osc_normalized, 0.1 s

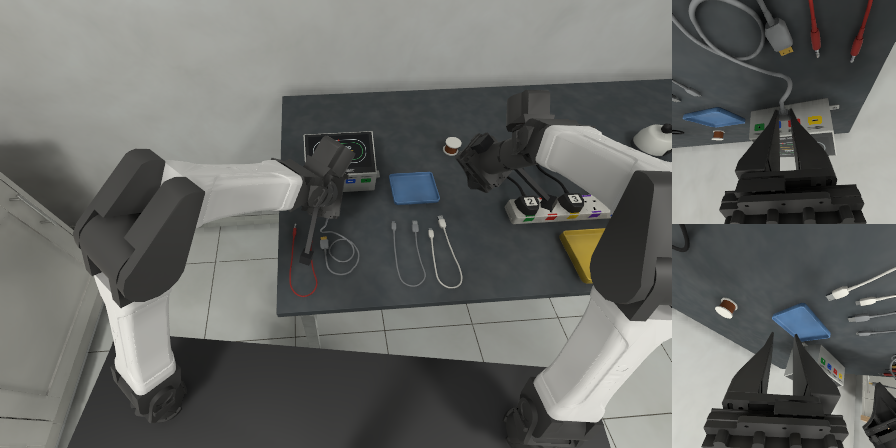R 535 -273 123, 50 27 -82, -74 62 -25, 24. L 461 57 72, 60 -11 -79, 14 99 -4, 14. Camera 24 6 693, 55 4 -84, 8 -100 0

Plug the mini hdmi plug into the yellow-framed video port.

[-0.035, -0.020, -0.007, -0.010, 0.048, -0.037, 0.35, 0.034, 0.015, -0.021, 0.005, 0.001, 0.110, 0.90]
